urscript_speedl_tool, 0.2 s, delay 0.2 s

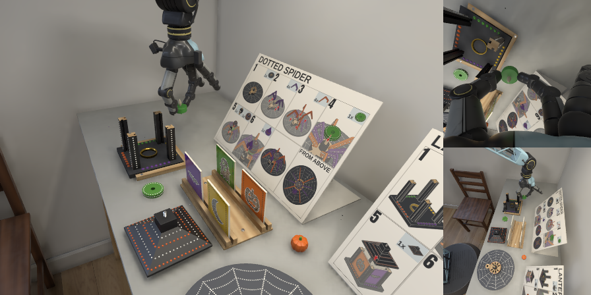R -98 330 798, 2 100 3, 55 -4 83, 30, tips 0 -44 176, 30 123 159, 0 10 176, -30 125 157. Base. Camera 479, 2 52 86, 100 -3 0

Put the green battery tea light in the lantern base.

speedl(in_tool([0.001, -0.172, -0.047, -0.01, -0.01, 0.77]), a=5)
rq_move(229)
set_thumb([0.000, 0.000, 0.000])
set_index([0.000, 0.000, 0.000])
set_middle([0.000, 0.000, 0.000])
set_ring([0.000, 0.000, 0.000])
set_base([0.000, 0.000, 0.00])
